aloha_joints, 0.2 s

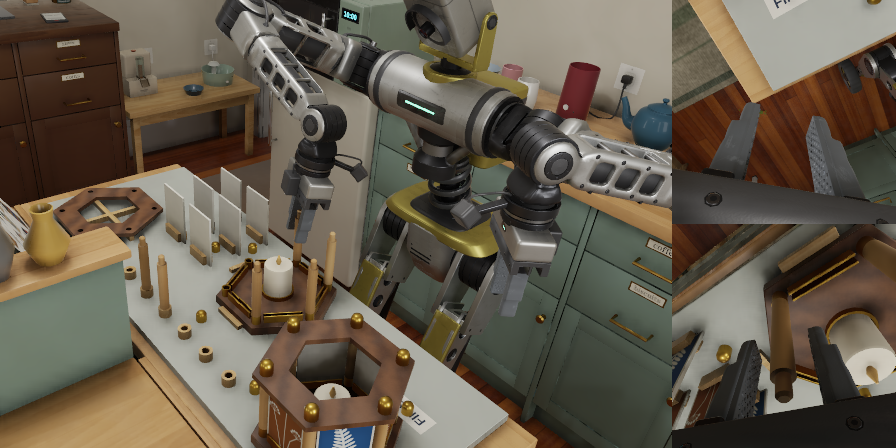R joints 115 15 -113 114 -82 70 -66, 370 -29 112, 16 -6 -98, 34 94 0, 38. L joints 143 77 -125 106 -75 103 -13, 366 397 231, 0 0 -100, -65 -76 0, 38. Torso joints 416. Base. Camera 1009 726 735, -60 -61 -52, -75 66 8
[2.491, 1.345, -2.177, 1.851, -1.305, 1.801, -0.226, 0.34, 2.015, 0.264, -1.980, 1.988, -1.438, 1.224, -1.158, 0.34, 0.416, 0.000, 0.000, 0.000]

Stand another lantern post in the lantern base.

[2.490, 1.343, -2.177, 1.851, -1.305, 1.800, -0.226, 0.34, 2.006, 0.293, -1.984, 1.936, -1.432, 1.235, -1.237, 0.34, 0.416, 0.000, 0.000, 0.000]
